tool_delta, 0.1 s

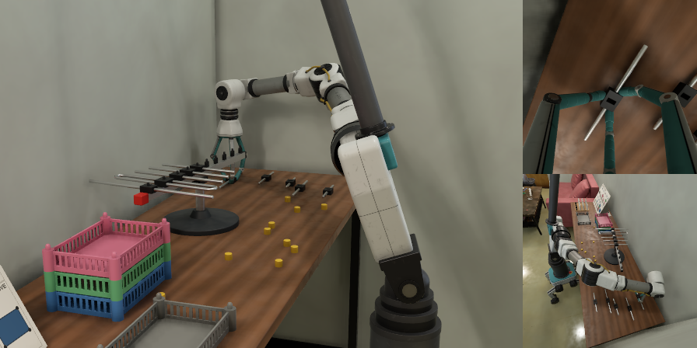R -105 584 2264, 0 100 0, 95 0 -32, 28, tips 0 -14 197, 21 11 199, -20 11 199. Base. Camera 597, 0 24 97, 100 0 0

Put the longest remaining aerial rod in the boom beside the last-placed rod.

R499500494500500500485t500517494i470487488m530486488 B500500500
